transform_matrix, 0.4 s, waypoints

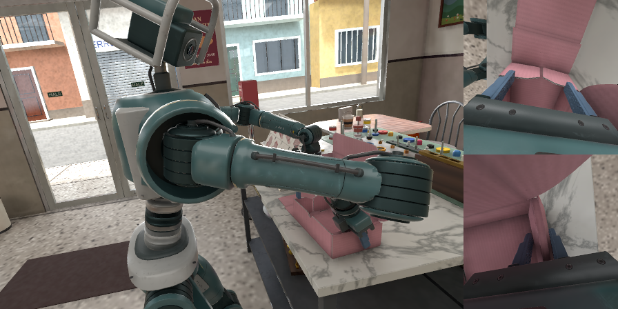R 488 -122 30, 40 6 -91, -1 -100 -7, 31. L 470 103 84, 0 -2 -100, 100 -3 0, 95. Base. Camera 14 -673 530, 22 93 -30, 96 -26 -11
right matrix: 0.916 -0.011 0.402 0.488 -0.038 -0.998 0.058 -0.122 0.400 -0.068 -0.914 0.030; gripper: 0.031
left matrix: 0.032 0.999 0.001 0.470 0.999 -0.032 -0.022 0.103 -0.022 0.002 -1.000 0.084; gripper: 0.095
base: 0.000 0.000 0.000

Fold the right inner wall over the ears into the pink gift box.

right matrix: 0.914 -0.024 0.404 0.490 -0.035 -0.999 0.020 -0.131 0.403 -0.032 -0.914 0.027; gripper: 0.000
left matrix: 0.037 0.999 0.005 0.468 0.999 -0.037 -0.015 0.104 -0.015 0.005 -1.000 0.069
